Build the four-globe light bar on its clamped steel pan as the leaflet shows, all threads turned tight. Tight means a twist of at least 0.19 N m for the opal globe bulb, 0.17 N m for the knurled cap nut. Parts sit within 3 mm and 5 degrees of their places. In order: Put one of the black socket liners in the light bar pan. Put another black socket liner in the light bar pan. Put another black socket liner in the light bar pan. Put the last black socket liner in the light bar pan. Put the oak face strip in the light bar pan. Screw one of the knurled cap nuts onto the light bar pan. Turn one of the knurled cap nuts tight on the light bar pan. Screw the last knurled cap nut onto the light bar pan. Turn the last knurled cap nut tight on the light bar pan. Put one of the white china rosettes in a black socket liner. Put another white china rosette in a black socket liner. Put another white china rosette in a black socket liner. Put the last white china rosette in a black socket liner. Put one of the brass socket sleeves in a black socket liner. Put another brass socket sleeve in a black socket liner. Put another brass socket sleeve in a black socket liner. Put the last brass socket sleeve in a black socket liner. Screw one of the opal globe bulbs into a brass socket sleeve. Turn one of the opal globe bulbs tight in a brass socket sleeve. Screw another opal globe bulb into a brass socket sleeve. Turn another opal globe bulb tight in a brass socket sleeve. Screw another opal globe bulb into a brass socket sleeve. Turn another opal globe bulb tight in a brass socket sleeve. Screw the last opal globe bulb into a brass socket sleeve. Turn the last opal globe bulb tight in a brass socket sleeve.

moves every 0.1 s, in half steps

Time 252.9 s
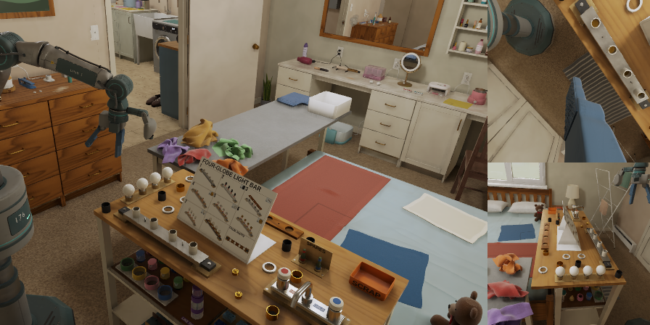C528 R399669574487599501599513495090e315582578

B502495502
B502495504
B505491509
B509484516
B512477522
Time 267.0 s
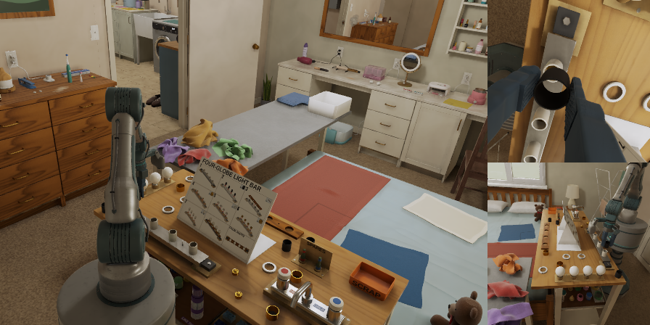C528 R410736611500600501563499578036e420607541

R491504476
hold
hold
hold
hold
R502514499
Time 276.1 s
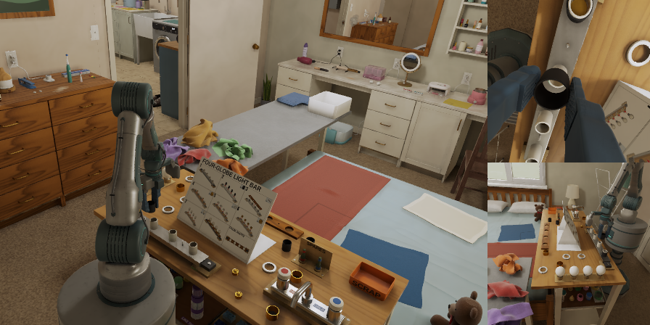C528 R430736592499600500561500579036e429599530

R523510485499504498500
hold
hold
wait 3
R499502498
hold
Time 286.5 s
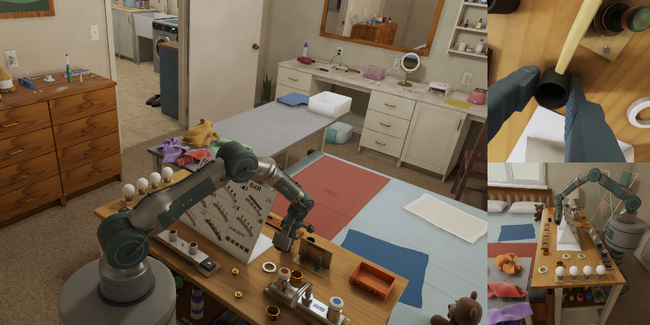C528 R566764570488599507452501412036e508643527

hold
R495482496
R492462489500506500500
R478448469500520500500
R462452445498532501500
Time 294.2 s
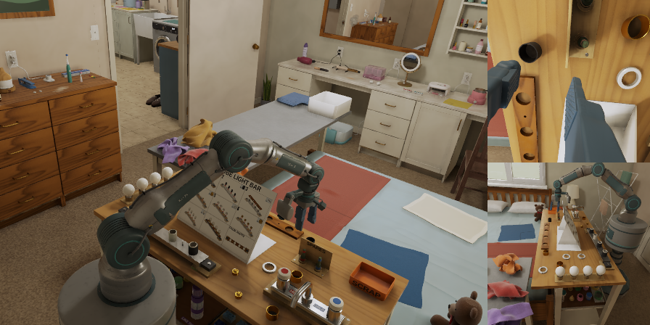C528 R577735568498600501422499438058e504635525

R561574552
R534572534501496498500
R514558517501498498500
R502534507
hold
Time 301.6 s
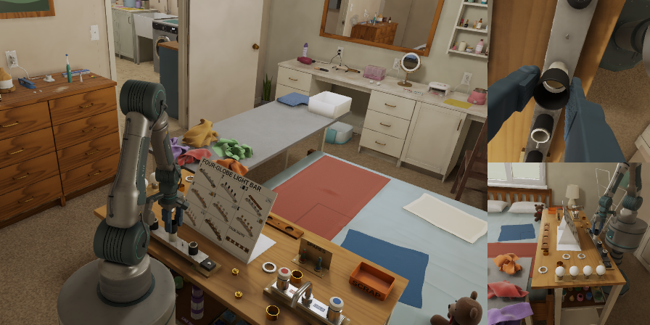C528 R449744566500600500437500422037e439596522

R499516498
R499514498
R500514497
R500516497
R500520497
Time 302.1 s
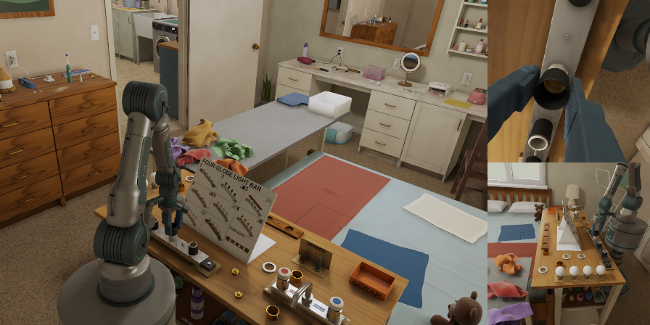C528 R449747566500600500437500422037e440598526

R499522498
R499524498
R499524498
R500524497
R500524497
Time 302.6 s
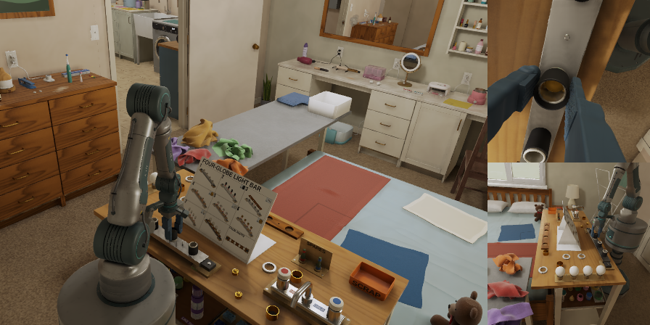C528 R449754566500600500437500422037e441601531

R500520497
R499514498
R499508498
hold
hold
R499506498500500500514
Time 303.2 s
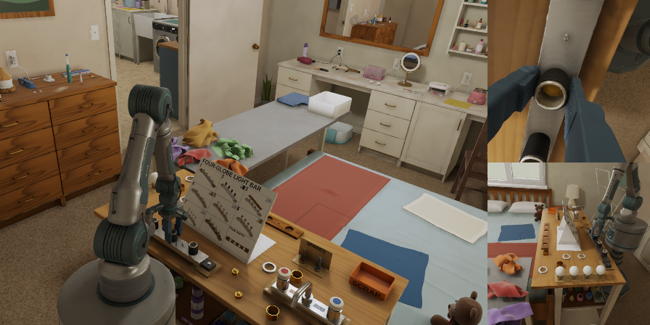C528 R449756566500600500437500422036e441602534

hold
hold
hold
R499488496
R498468494
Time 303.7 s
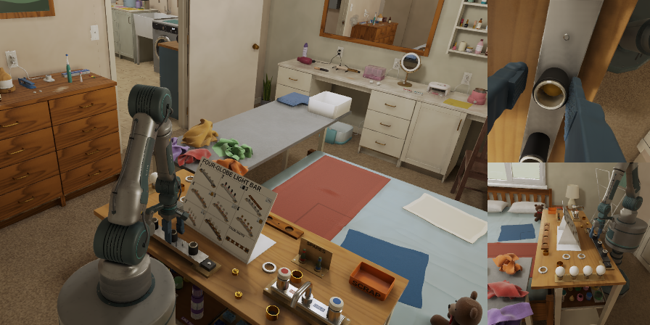C528 R449756566500600500437500422051e441602534

R498444494
R502428499500502500500
R517420512500514500523
R539418530498530501500
R560418546498544501500
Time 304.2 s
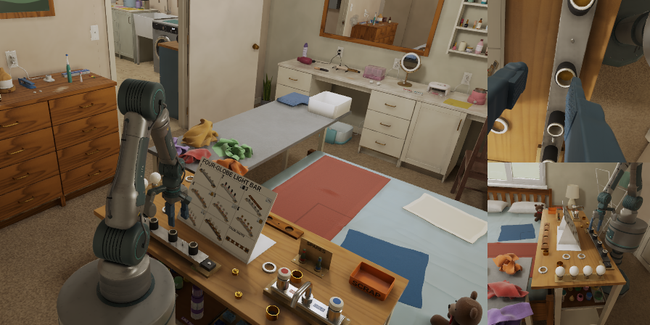C528 R453736569500600500427500431051e439594518

R571422556499552501500
R576424559499558502500
R579426562499562502500
R578426561499562502500
R577426559499562502500
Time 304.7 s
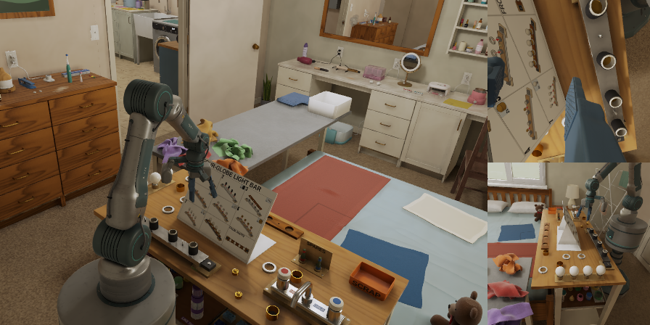C528 R472716585497600499403497476074e444593515

R576426559499560502500
R578426562500560502500
R581430565500558502500
R583438568502556502500
R588448572502554502500
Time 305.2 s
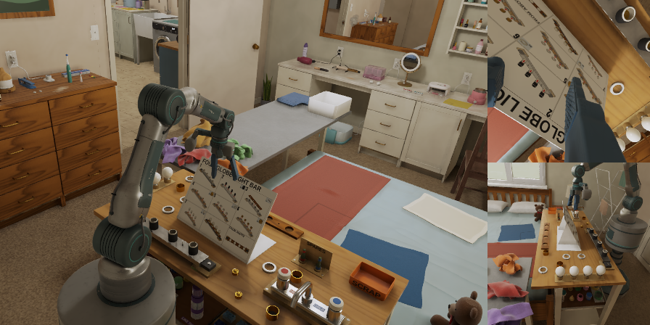C528 R493698601495600501404495527074e452598522

R590456574502554502500
R594476576503556501500
R593498577503560503500
R590526571504564503500
R581552562504568502500
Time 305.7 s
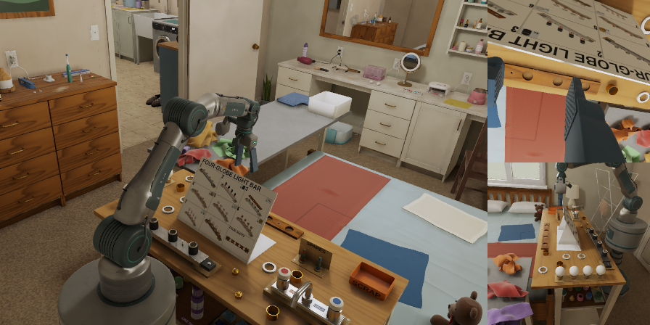C528 R516696620494600505430492571074e467612537

R572576553504570499500
R564590548506572500500
R557598541506572499500
R554600536504574500500
R552598533503576499500
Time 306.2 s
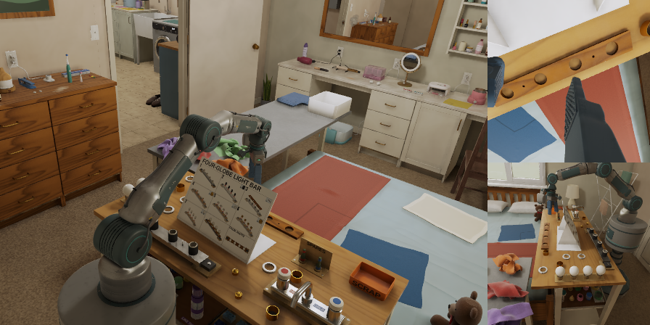C528 R531718630498599510487490599074e478630548

R551596531502578498500
R548596529504578498500
R546598527504578498500
R542600524504572497500
R533600520501560497500
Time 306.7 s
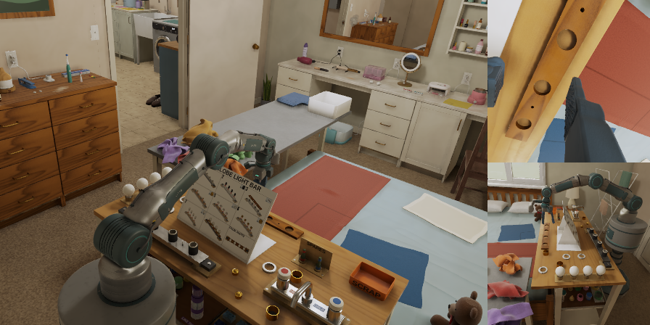C528 R542738637505599510545489589074e485650556

R522588513501542497500
R511570507501524497500
R504544502
R500522500502502499500
hold
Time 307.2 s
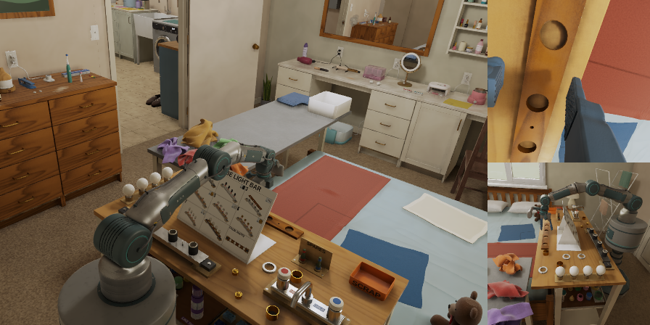C528 R546753639508599509562488577074e487662559

hold
hold
R497500497
R497502497
R499512496
R502526496500502500500
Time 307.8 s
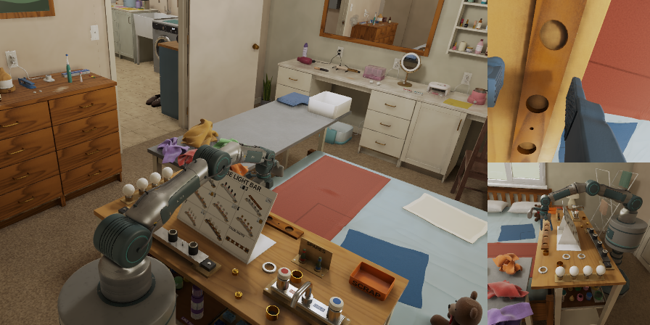C528 R546755639508599509562488577074e487662559

R503536495
R503536495
R501534494
R499530496
R497524497
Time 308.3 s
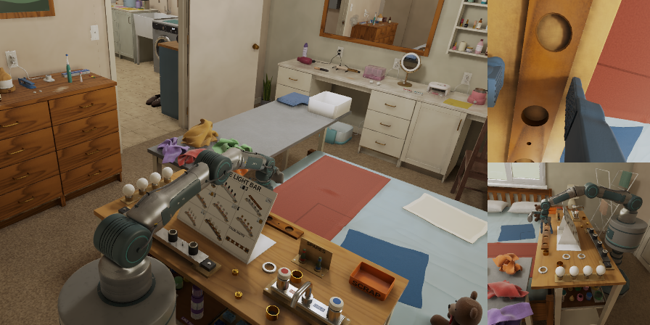C528 R547763638508599509563488577074e488667560

R497520497
R497512497
R497508497
hold
R497502497502500499473
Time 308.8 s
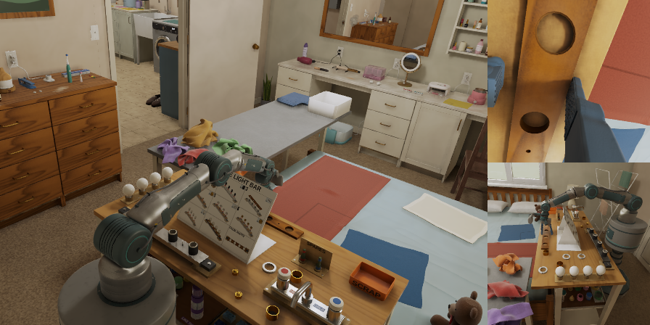C528 R546766638508599509563488577074e488668560

hold
hold
hold
hold
hold
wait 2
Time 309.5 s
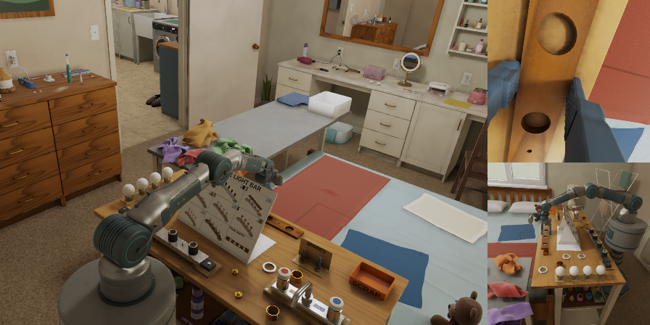C528 R546766638508599510563487577057e488667560

R499474498
R497442497
R490404498
R481384495
R469372497498502501500
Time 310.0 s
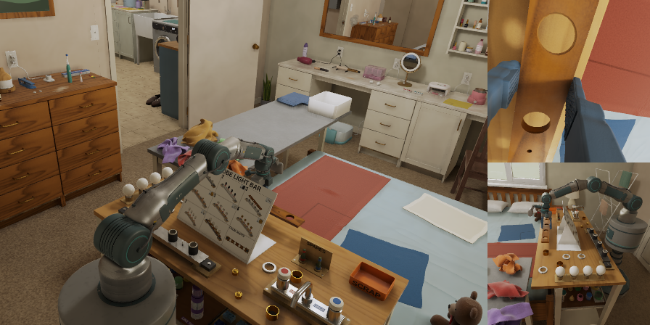C528 R544746638508599510563487577057e486656558

R462368495
R454368494
R450368490
R447370487
R443374485500502500500
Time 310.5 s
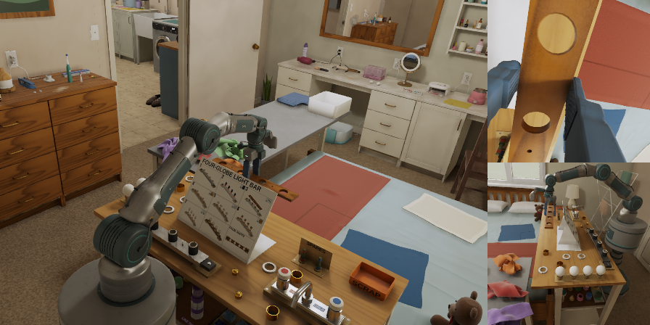C528 R532713636508599510564487576057e477634552

R437380477
R426390468498502501500
R416412456498502501500
R405440447
R394476432498502501500
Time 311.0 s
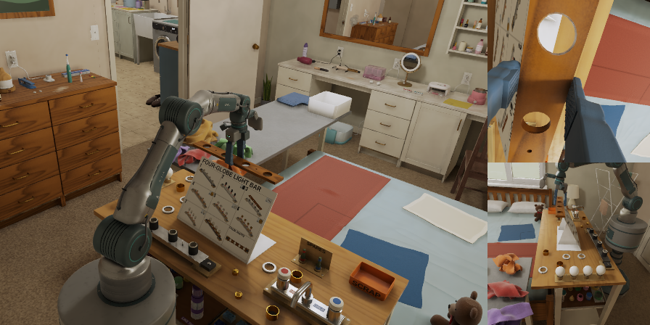C528 R512691627509599510565487575057e463613540

R388502425
R388528423
R393544426
R398562430
R401572433
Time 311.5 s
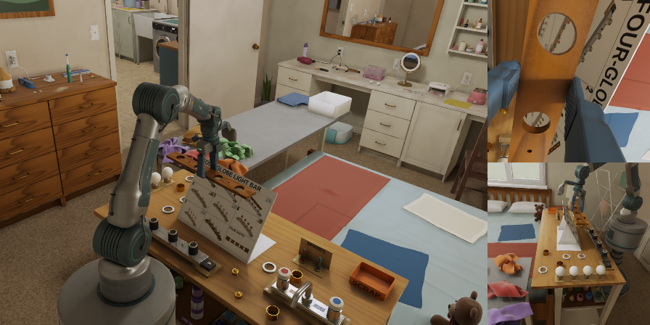C528 R485701609509599509566487574057e448598524

R405582437500498503500
R408586440
R410588443498496501500
R409588444
R409590443498496501500
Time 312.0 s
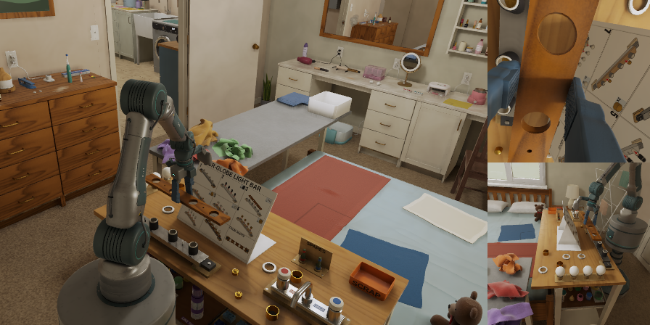C528 R462723595509599509564487576057e440595520

R411588444
R421586449500496503500
R434582458
R458570470
R479554484
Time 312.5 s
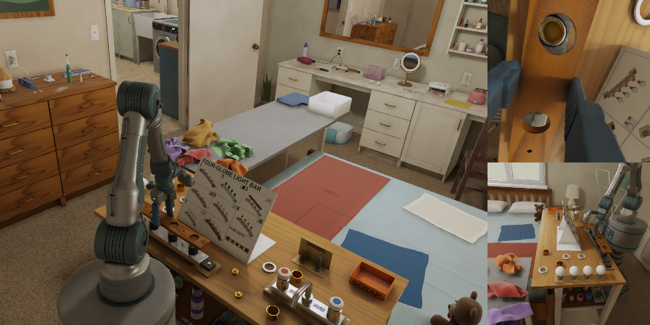C528 R445743585508599510563488577057e435598528

R492530491
hold
R499500498
hold
hold
R502502499
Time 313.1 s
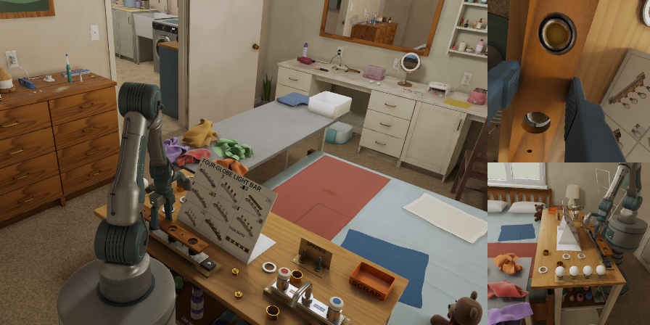C528 R445746585508599509563488577057e435600531

R500506497500498500500
R499510498
R499510498
R500510497
R500508497
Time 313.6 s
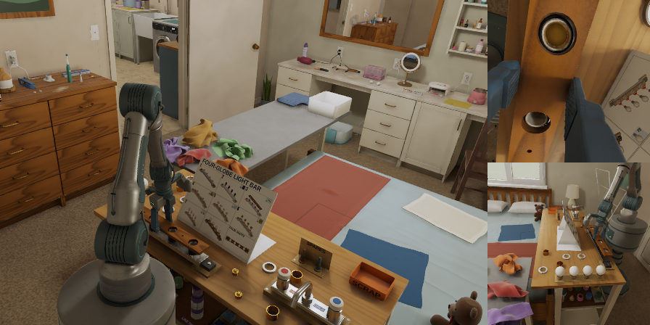C528 R445748585508599509562488578057e435601533

R500508497
R500506497
hold
hold
R499500498
hold
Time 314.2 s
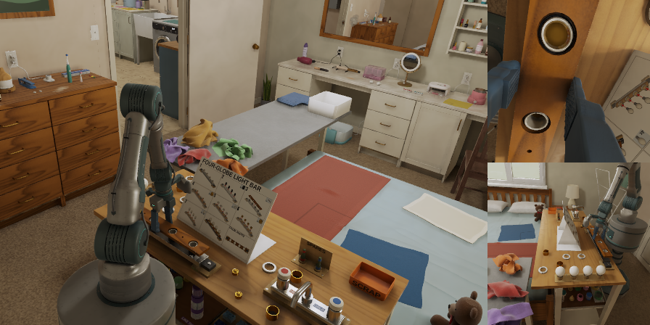C528 R445749585508599510562488578057e435602534

hold
R500506497
R500510497
R500516497
R500516497
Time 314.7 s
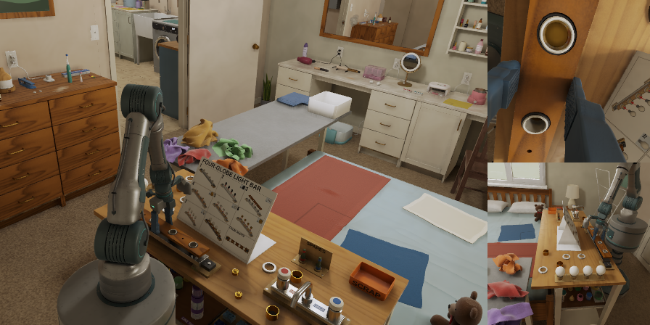C528 R445751585508599509562488578057e435603535

R500518497
R500516497
R500518497
R499518498
R499516498
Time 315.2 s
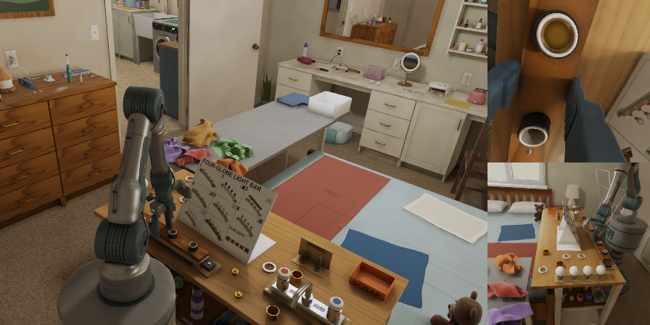C528 R445756585507599509562488578057e435605539

R499512498
R500510497
R500508497
hold
hold
R500508497500500500510
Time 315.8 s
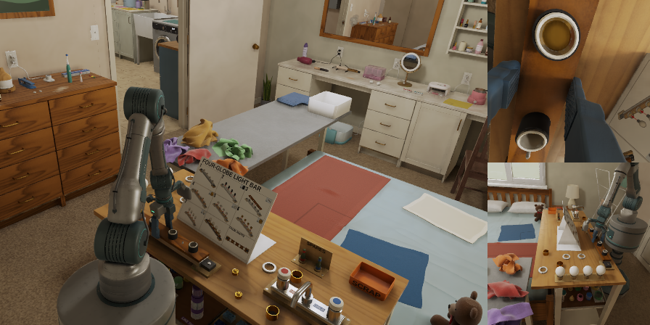C528 R445757585508599510562488578057e435606540

R500508497500500500509
hold
hold
R499488498
R501466502
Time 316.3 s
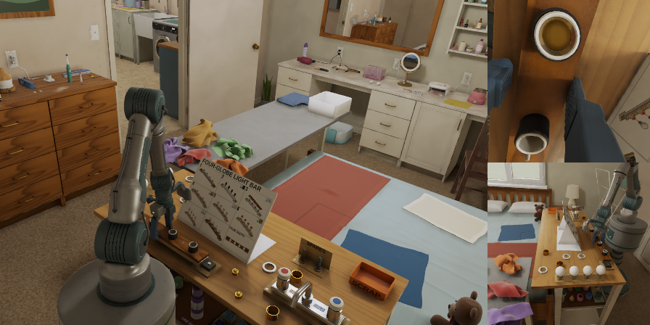C528 R445757585508599509562488578066e436606541

R504446502
R506438498
R512442483500494500478
R526450462500484500500
R547464436499472498500
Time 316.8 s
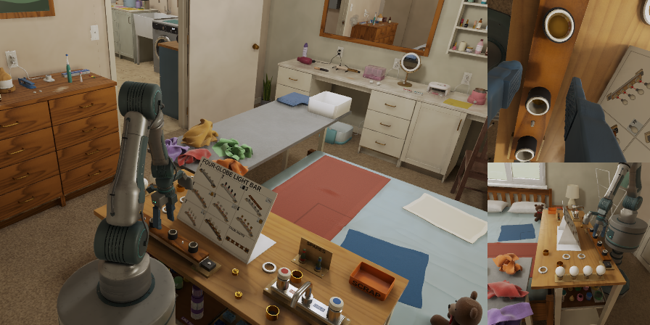C528 R448743582507599510558488580045e436598527

R567474415499462498500
R581486403500452500500
R588494402500446500500
R588504405499442498500
R586508409497442499500
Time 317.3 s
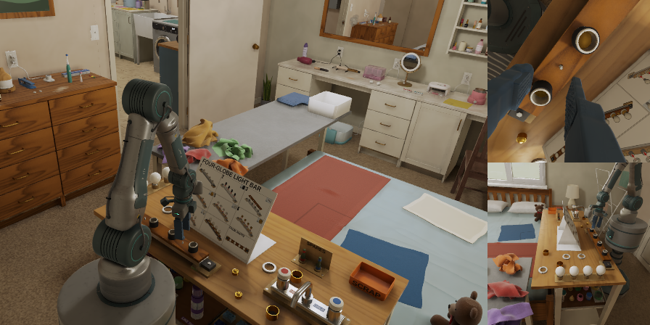C528 R465739562503599512526487596044e445592511

R585512409498442498500
R589516406498442498500
R590522402496440498500
R592528401496440498500
R592532402496440497500
